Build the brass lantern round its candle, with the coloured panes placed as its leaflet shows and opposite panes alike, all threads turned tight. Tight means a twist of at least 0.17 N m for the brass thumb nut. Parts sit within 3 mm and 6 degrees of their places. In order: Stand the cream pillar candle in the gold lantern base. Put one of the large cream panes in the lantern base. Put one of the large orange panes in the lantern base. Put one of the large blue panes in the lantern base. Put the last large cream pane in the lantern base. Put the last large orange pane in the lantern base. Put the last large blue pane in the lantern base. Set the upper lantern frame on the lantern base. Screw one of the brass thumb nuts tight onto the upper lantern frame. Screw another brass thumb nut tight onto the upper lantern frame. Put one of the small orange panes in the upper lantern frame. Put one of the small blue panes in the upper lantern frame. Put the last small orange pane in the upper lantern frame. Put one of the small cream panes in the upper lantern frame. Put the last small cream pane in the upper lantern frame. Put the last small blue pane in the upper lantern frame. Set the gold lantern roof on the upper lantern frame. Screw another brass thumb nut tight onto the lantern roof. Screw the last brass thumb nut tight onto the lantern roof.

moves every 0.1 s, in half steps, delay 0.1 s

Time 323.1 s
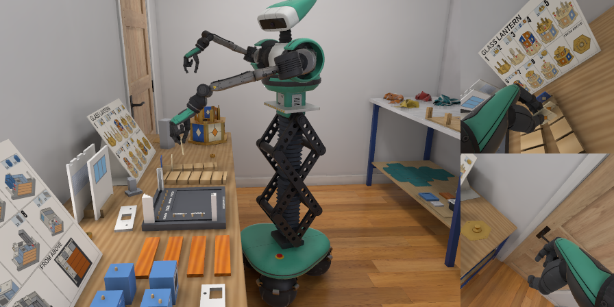C517 R444547803500600500401500484019t515524624i515571625m506543574r490540566l478539559e536528849 L453598605500600500599500512000t515461624i524448626m506447626r491462559l478458551e559528604

L500458507
L500434523500504500500
L502422544500506500500
L503424572499510502500
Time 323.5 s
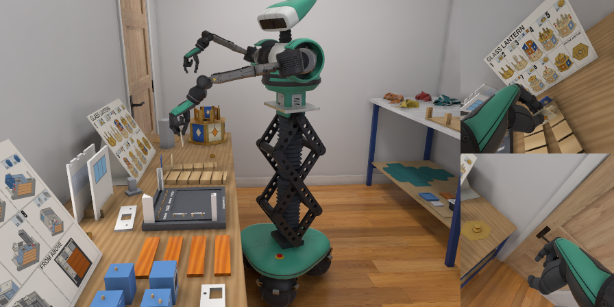C517 R444547803500600500401500484019t515524624i515571625m506543574r490540566l478539559e536528849 L453587609500600500599500510000t515461624i524448626m506447626r491462559l478458551e560525603

Re500502500 L504438595499514502500e498472503
L503452610499516502500e487472508
L503464617500516500500e480478510
L504472618500516500500e476482512
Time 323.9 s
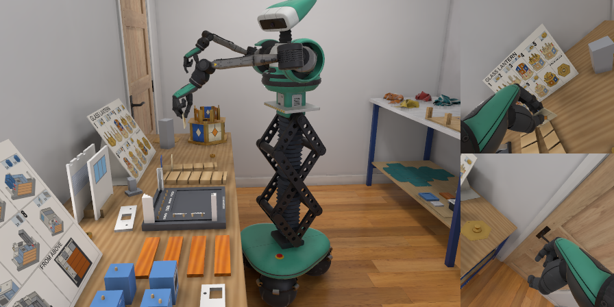C517 R444547803500600500401500484019t515524624i515571625m506543574r490540566l478539559e536528849 L454575630498600499600502500000t515461624i524448626m506447626r491462559l478458551e560520604

L504472618499518502500
L504474618499518502500
L504472618500518503500
L504472618502518501500e456476529
